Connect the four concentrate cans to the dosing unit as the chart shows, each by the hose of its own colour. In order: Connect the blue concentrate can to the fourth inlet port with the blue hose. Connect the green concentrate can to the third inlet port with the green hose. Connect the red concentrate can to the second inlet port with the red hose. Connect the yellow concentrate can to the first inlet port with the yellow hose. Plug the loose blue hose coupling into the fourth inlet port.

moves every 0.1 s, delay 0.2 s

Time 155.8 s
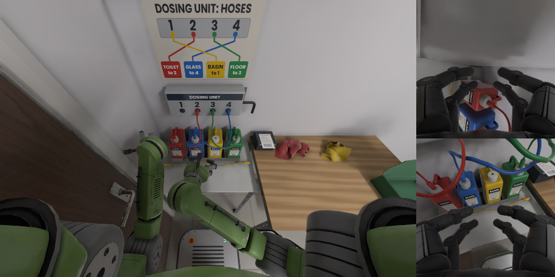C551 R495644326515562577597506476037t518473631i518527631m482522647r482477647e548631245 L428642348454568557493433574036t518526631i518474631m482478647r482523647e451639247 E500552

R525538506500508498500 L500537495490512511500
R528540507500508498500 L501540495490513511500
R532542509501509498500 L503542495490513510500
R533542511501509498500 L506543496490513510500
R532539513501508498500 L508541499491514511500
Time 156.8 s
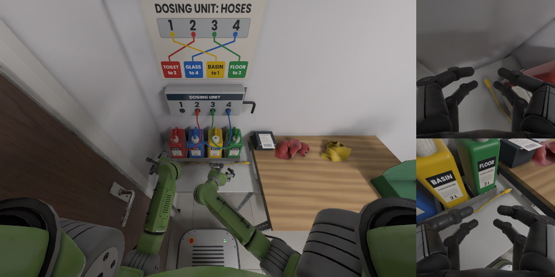C551 R524683338541558570587500450037t518473631i518527631m482522647r482477647e554640240 L432682346451567555550470581036t518526631i518474631m482478647r482523647e450643236 E500552

R525519525502504499500 L521522510497514513500
R524516526503503499500 L524518511498514513500
R524513526503502499500 L526515512499514513500
R522510525502502499500 L527511511499513512500
R520506523502502499500 L525508509500512511500
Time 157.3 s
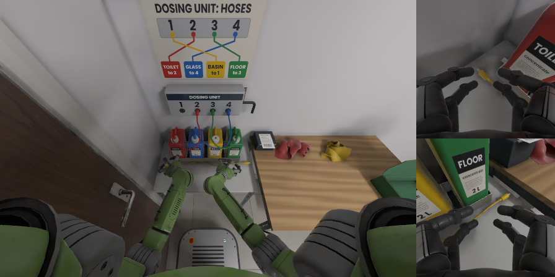C551 R537694350547555569583500444037t518473631i518527631m482522647r482477647e550643244 L443693352450559563573490567036t518526631i518474631m482478647r482523647e449646239 E500552

R512502514 L516504505
L506502501500503502500
hold
hold
R500499500
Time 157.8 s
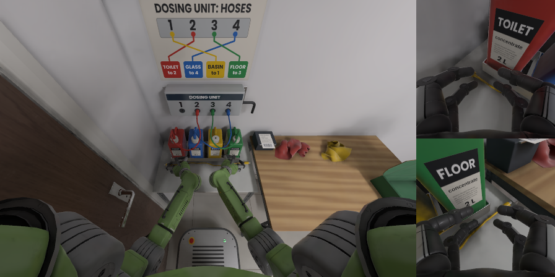C551 R544696358549553569582500442037t518473631i518527631m482522647r482477647e547644248 L451696355452553570582500557036t518526631i518474631m482478647r482523647e450647243 E500552

hold
L499499500
L498499500
hold
hold
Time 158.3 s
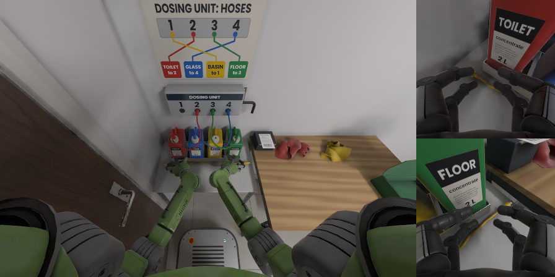C551 R544696358549553569582500442037t518473631i518527631m482522647r482477647e547644248 L451696355452553570582500557036t518526631i518474631m482478647r482523647e450647243 E500552

hold
R500507505 L501508509
R500516510 L500516518
R500525509 L500524516
R500527501 L500527504
R500519485 L500519487
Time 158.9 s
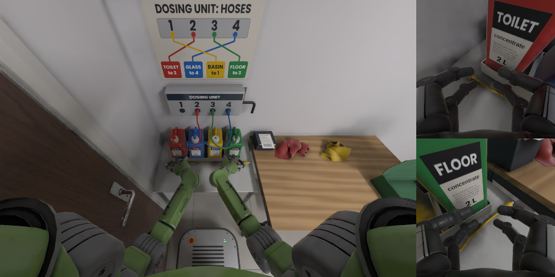C551 R544699361549553569581500442037t518473631i518527631m482522647r482477647e546644251 L450699359452553570582500557036t518526631i518474631m482478647r482523647e452647247 E500552

R500506470 L500506472
R500500461 L501499463
R500499461r500501499 L500499463r500499500
R500495468 L500495470
R501490477 L499490479
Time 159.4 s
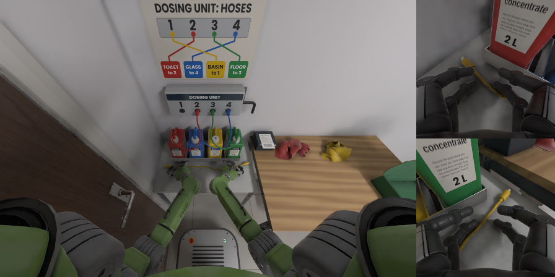C551 R544707352549553569582500442037t518473631i518527631m482522647r482477647e549646246 L450707352452553570582500557036t518526631i518474631m482478647r482523647e450648242 E500552

R504481492500503500500 L498481492500497500500
R509475503499506500500 L494476503500494500500
R518478510499511501500r500499501 L488478511499489499500
R526487511498517502500 L482487511499483498500
R528494510498520503500 L482493510499480498500
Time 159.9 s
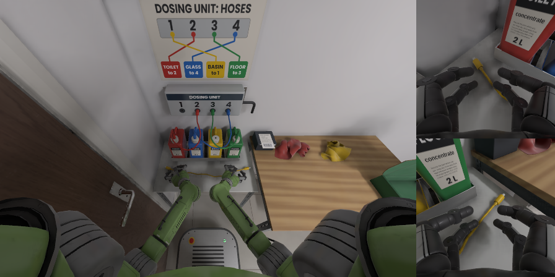C551 R545700343551554567580500439037t518473631i518527631m482522647r482478646e553644239 L449700344450553568580500560036t518526631i518474631m482478647r482522647e446646236 E500552

R526496509498520503500 L484497508499480499500
R523498507498520503500 L488498507498480499500
R519498506498520503500 L491498506498480498500
R515498505498521503500 L495497505499479498500
R513498504498520503500 L497498504499480498500
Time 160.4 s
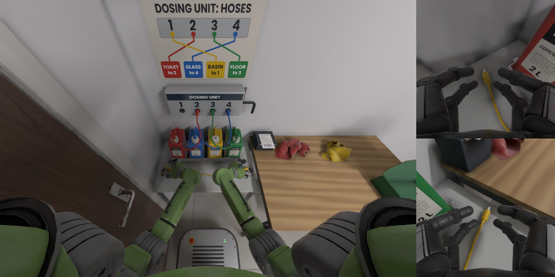C551 R559697347566559547557501418037t518473631i518527631m482522647r482477647e547643249 L440697348433556548557499582036t518526631i518474631m482478647r482522647e453646249 E500552

R512497504498520503500 L498498504498480498500
R510498502498519503500 L498498503498481498500
R506498501498513502500 L500498501499487499500
hold
hold
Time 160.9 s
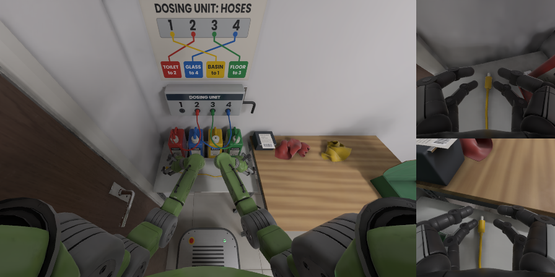C551 R566696349575564519524501403037t518473631i518527631m482522647r482477647e543640265 L438696350423560521526500597036t518526631i518474631m482478647r482522647e459643266 E500552

hold
hold
R499500500
R499500501
hold
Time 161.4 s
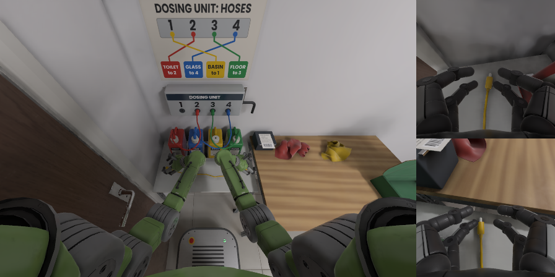C551 R567696349575564515520500402037t518473631i518527631m482522647r482477647e542640267 L438696350422560517521500598036t518526631i518474631m482478647r482522647e460642269 E500552

hold
hold
R495505502500498500500 L497505503500506500500
R492512506500497500500 L494511506500511500500
R492516506 L493516505500511500500
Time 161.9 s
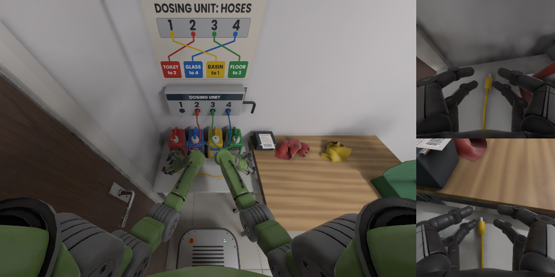C551 R566696349575564515520500402037t518473631i518527631m482522647r482477647e542640267 L438696349422560517521500598036t518526631i518474631m482478647r482522647e460642268 E500552

R495516504501498500500 L495516504501508499500
R497515501 L497515502501505499500
R499512500 L499512500
R499509500 L500510499500501500500
R500508500 L500508500
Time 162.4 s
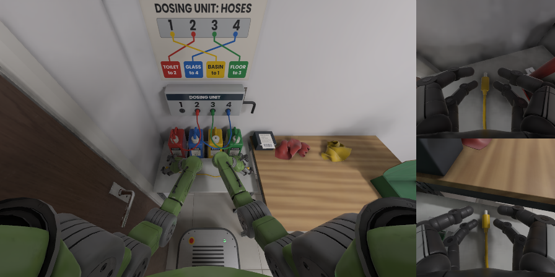C551 R564703351575564518524500403037t518474631i518527631m482522647r482477647e541640270 L436703353425560528535500594036t518526631i518474631m482478647r482522647e458644265 E500552

L500505500
hold
hold
hold
hold
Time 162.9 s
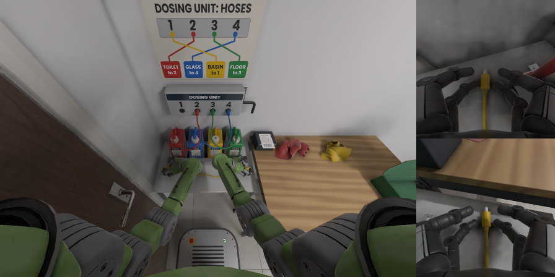C551 R563707352574564519524501403037t518474631i518527631m482522647r482477647e540641271 L436707353426560529536500593036t518526631i518474631m482478647r482522647e458645266 E500552

Rm500491500r500509500
Rm500481493r500519493
Rm500481493r500519493
Rm500482492r500518492
Rm500482492r500518492
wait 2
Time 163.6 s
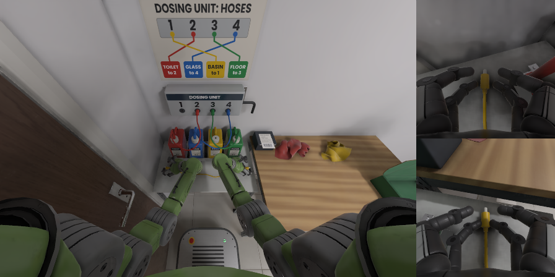C551 R563707352574564519524501403037t518474631i518527631m482514645r482485645e540641271 L436707353426560529536500593036t518526631i518474631m482478647r482522647e458645266 E500552

hold
hold
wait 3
R500500498
hold
R500499499
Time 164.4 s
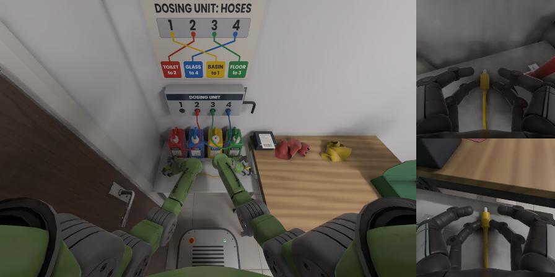C551 R563707352574564519524500403037t518473631i518527631m482513645r482485645e540641271 L436707353426560529536500593036t518526631i518474631m482478647r482522647e458645265 E500552

hold
Lm500509500r500491500
Lm500519493r500481493
Lm500519493r500481493
Lm500518492r500482492
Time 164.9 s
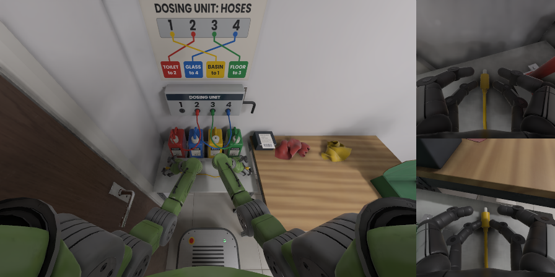C551 R563707351574564518524500403037t518473631i518527631m482513645r482485645e540641271 L436707353426560529536500593036t518526631i518474631m482479647r482521647e458645265 E500552

Lm500518492r500482492
hold
hold
hold
hold
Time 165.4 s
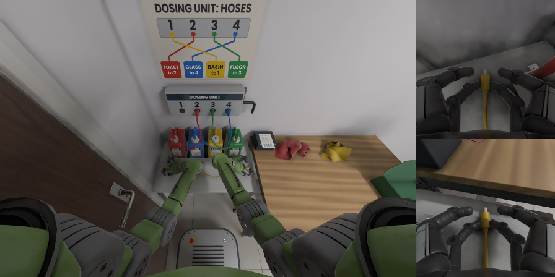C551 R563707351574564518524500403037t518473631i518527631m482513645r482485645e540641271 L436707353426560529536500593037t518527631i518474631m482486645r482514645e458645265 E500552

hold
R500505499 L500505499
R500510499 L500510499
R500509498 L500509498
R500506497 L500507497
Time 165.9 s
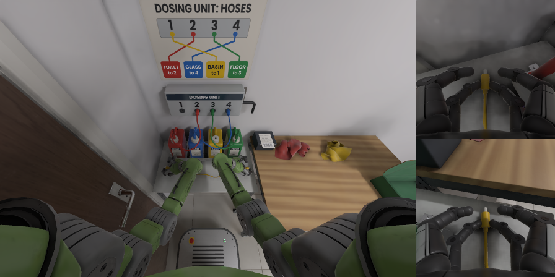C551 R563707352575564519524501403037t518473631i518527631m482514645r482486645e540641272 L436707353425560529536499593037t518527631i518474631m482485645r482514645e458645266 E500552

R496493494502501503500 L499495497499500500500
R491479489506502506500 L498483494
R487475484511503508500 L497478492501501500500
R484481476513505510500 L497481487502501499500
R483488472514505512500 L496488485502501499500
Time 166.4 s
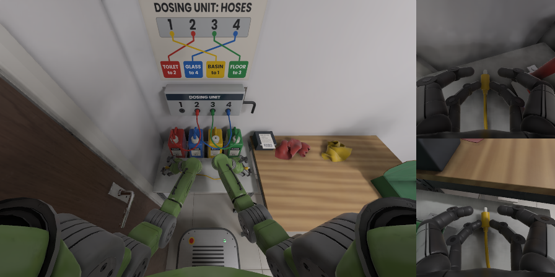C552 R561703349571567522522508403037t518473631i518527631m482514644r482485645e541641266 L435703351426560529536500593037t518527631i518474631m482486645r482514645e458645263 E500552

R483490474514505513500 L496491487501501499500
R483490476513505513500 L496493489501501500500
R483487478513505513500 L496494488502502500500
R480482479513505513500 L495493486502502499500
R477476480513505513500 L495491483502502499500
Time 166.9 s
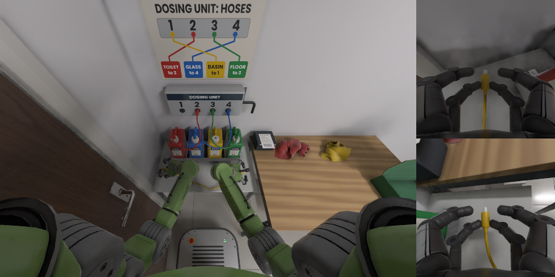C551 R551697338558574533510535407037t518473631i518527631m482514644r482485645e547643249 L434698346427561533539497592036t518526631i518474631m482486645r482514645e455646255 E500552

R473470483514505513500 L494490481502502499500
R469466486514505513500 L493489480503501499500
R465463489514504513500 L493486483503501498500
R463461491513504512500 L494483486502501498500
R462462492512504512500 L495481490501500497500
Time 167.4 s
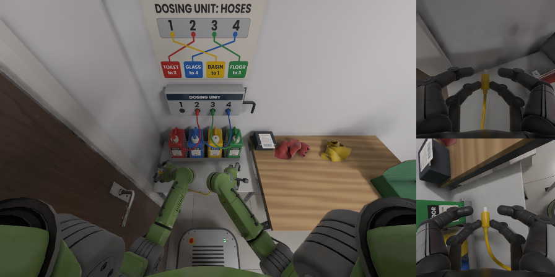C551 R537683330544576548492557418037t518473631i518527631m482514644r482485645e554642238 L431693338430561538542492591036t518526631i518474631m482486645r482514645e450646243 E500552

R460462492512503512500 L495480493501499497500
R460462492511503512500 L496479496501499496500
R461460493511503513500 L496477498501499496500
R463459495510503515500 L497475501501499495500
R464457497510502515500 L497474503501499494500
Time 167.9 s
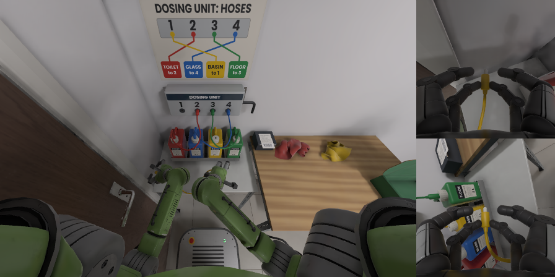C551 R517663326531572562474569433037t518473631i518527631m482514644r482485645e555640240 L428683334434564539541487590036t518526631i518474631m482485645r482514645e448644236 E500552

R467455498510501515500 L497472504501499494500
R470454500510501515500 L498471506501499494500
R473452502510501515500 L499469508501500493500
R476450504510501515500 L499467510502501492500
R481449506510501515500 L499465512503502492500
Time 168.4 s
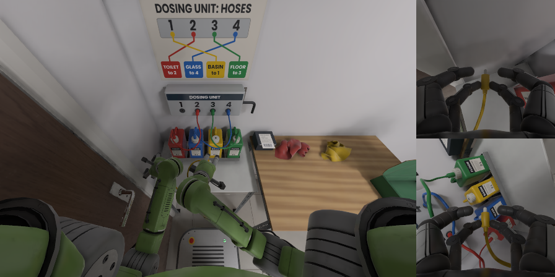C551 R500640325515565574453571447037t518473631i518527631m482514644r482485645e549638245 L427670336441570540538481590036t518526631i518474631m482485645r482514645e449642237 E500552

R486448508510501514500 L499463513503503492500
R491448511510502514500 L500459514504505492500
R496450514509503515500 L501456515505508493500
R502457520508504517500 L503453516506511494500
R509466525506505518500 L504451517506513496500
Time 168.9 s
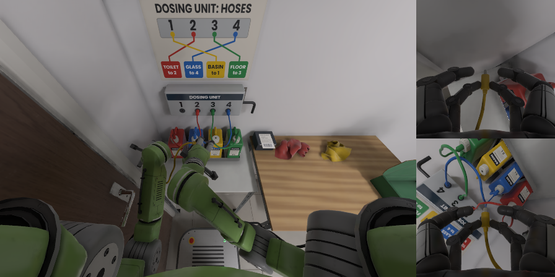C551 R491614330502554584434564460037t518473631i518527631m482514644r482485645e538635251 L427651343455576547540471587036t518526631i518474631m482485645r482514645e451638245 E500552

R516481530503507518500 L506453517507514499500
R523496534500508518500 L507456516507514502500
R527512534496508517500 L508464514506513503500
R530521531494507516500 L509470513505512504500
R531527527492508516500 L510475512504512506500
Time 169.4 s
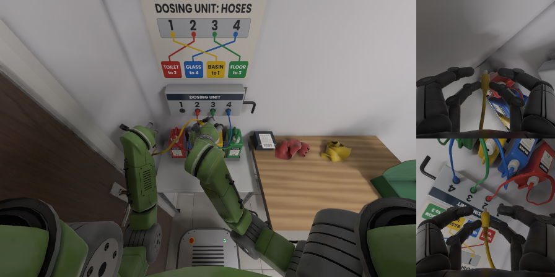C551 R498603345496549587414542472037t518473631i518527631m482514644r482485645e533634259 L430628353470571564558461571036t518526631i518474631m482485645r482514645e451634254 E500552

R530529523491508516500 L511477513503512507500
R529531520491508515500 L513479516503512508500
R527531517491508514500 L516482518502513509500
R522530515491507512500 L519485520502515511500
R516529513492505509500 L523488520502516512500
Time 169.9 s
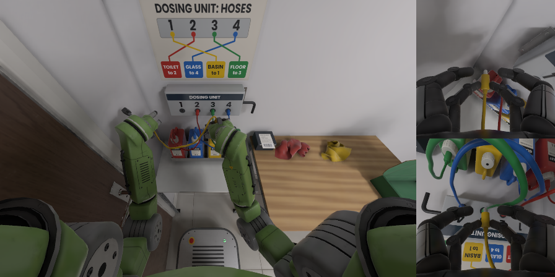C551 R513618358492559580403513481037t518473631i518527631m482514644r482485645e539638263 L436616361477564573576465555036t518526631i518474631m482485645r482514645e451631260 E500552

R508527511493503504500 L526492519501516511500
R501524509494501501500 L527495517500516510500
R497523509494500499500 L528499515500517509500
R495524509494500499500 L530504513500518509500
R492523509494500499500 L532508511499518508500
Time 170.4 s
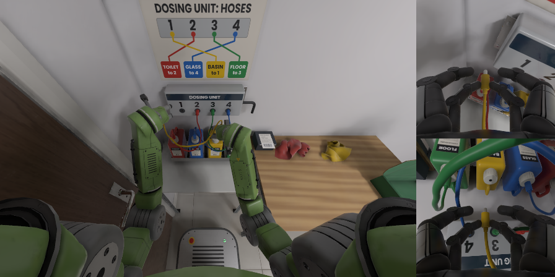C551 R518632365490569572401500486037t518473631i518527631m482514644r482485645e542640265 L448612371486560579593481531036t518526631i518474631m482485645r482514645e452629267 E500552

R491523509494500500500 L532512509498517507500
R491520509495500500500 L528512506499515505500
R492516507497500499500 L523511503499513503500
R495509503 L514507500499508501500
hold
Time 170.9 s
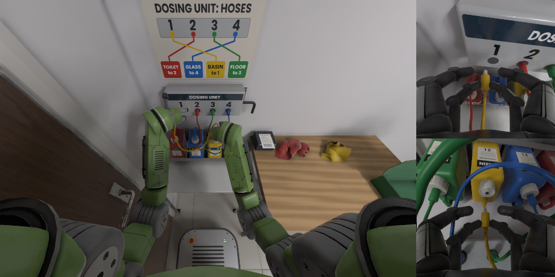C551 R514644370491576565401500487037t518473631i518527631m482514644r482485645e541640269 L464617376501561579600494503036t518526631i518474631m482485645r482514645e454629269 E500552

hold
hold
hold
hold
R500500500
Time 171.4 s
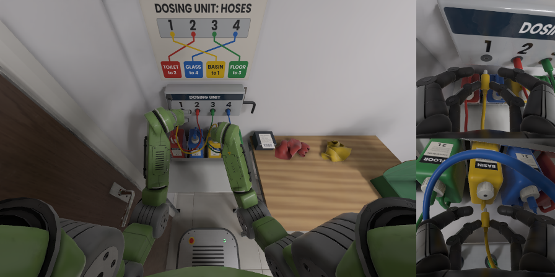C551 R513646370492576565401500486037t518473631i518527631m482514644r482485645e540640270 L466618376505561579600495498036t518526631i518474631m482485645r482514645e455629269 E500552

hold
hold
R501499499
hold
hold
hold
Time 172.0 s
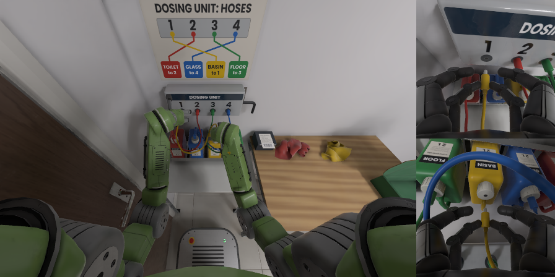C551 R513646371492576565401501487037t518473631i518527631m482514644r482485645e540640270 L466618376505561579600495498036t518526631i518474631m482485645r482514645e455629269 E500552

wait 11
R500504498498501501500 L501501505501499500500
R499508497497501501500 L502503511501499499500
R499510498497501501500 L502503513501499498500
R500510498498501501500 L502502511
R500508498 L501501509501499499500
R500506498 L501499507
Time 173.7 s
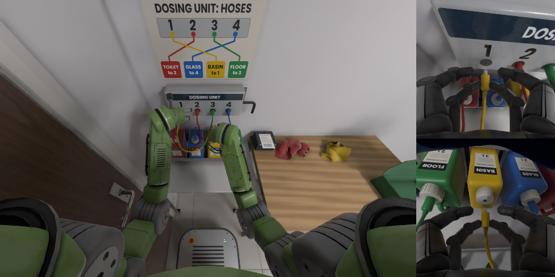C551 R513649370492578562401499488037t518473631i518527631m482514644r482485645e540640269 L467619381505561579600493499036t518526631i518474631m482485645r482514645e455629271 E500552

R500503498 L500499503
hold
hold
hold
hold
